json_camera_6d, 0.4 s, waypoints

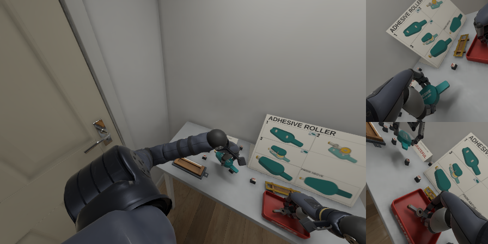R 419 354 508, -1 78 63, 5 -62 78, 0, tips 16 36 124, 16 58 125, 7 45 63, -10 43 56, -22 41 51. L 217 186 616, 0 78 63, -84 34 -42, 46, tips 13 -14 124, 24 -74 125, 6 -76 125, -10 -43 56, -22 -41 51. Camera 1435, 0 -78 -63
{"right": {"position": [0.419, 0.354, 0.508], "rotation": [-0.999, -0.038, 0.038, 0.053, -0.625, 0.779], "gripper": 0.000, "thumb": [0.016, 0.036, 0.124], "index": [0.016, 0.058, 0.125], "middle": [0.007, 0.045, 0.063], "ring": [-0.010, 0.043, 0.056], "little": [-0.022, 0.041, 0.051]}, "left": {"position": [0.217, 0.186, 0.616], "rotation": [0.542, 0.528, -0.654, -0.840, 0.338, -0.424], "gripper": 0.046, "thumb": [0.013, -0.014, 0.124], "index": [0.024, -0.074, 0.125], "middle": [0.006, -0.076, 0.125], "ring": [-0.010, -0.043, 0.056], "little": [-0.022, -0.041, 0.051]}}

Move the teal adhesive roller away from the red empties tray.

{"right": {"position": [0.421, 0.367, 0.522], "rotation": [-0.998, -0.039, 0.042, 0.057, -0.629, 0.775], "gripper": 0.000, "thumb": [0.017, 0.051, 0.119], "index": [0.019, 0.043, 0.120], "middle": [0.007, 0.044, 0.063], "ring": [-0.010, 0.043, 0.055], "little": [-0.021, 0.041, 0.052]}, "left": {"position": [0.181, 0.131, 0.684], "rotation": [0.651, 0.480, -0.587, -0.759, 0.409, -0.507], "gripper": 0.031, "thumb": [0.019, -0.063, 0.106], "index": [0.021, -0.050, 0.118], "middle": [0.005, -0.052, 0.116], "ring": [-0.010, -0.043, 0.056], "little": [-0.021, -0.041, 0.051]}}
